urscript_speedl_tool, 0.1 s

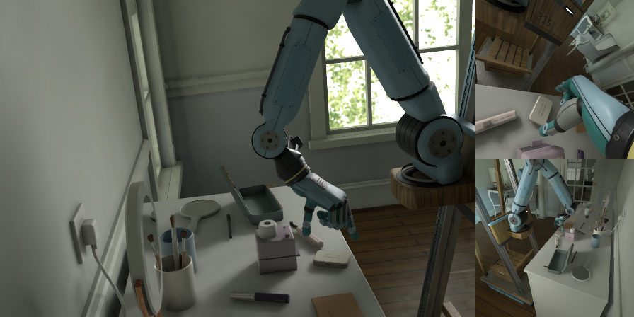R 138 555 1090, 0 100 0, 93 0 -37, 60, tips 15 -4 125, 15 98 126, 6 43 74, -10 41 66, -21 39 60. Camera 627, -3 32 95, 99 11 0

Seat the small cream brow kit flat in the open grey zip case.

speedl(in_tool([-0.003, -0.001, 0.114, 0.00, 0.00, 0.00]), a=5)
rq_move(104)
set_thumb([0.000, 0.000, 0.000])
set_index([0.000, 0.000, 0.000])
set_middle([0.000, 0.000, 0.000])
set_ring([0.000, 0.000, 0.000])
set_little([0.000, 0.000, 0.000])
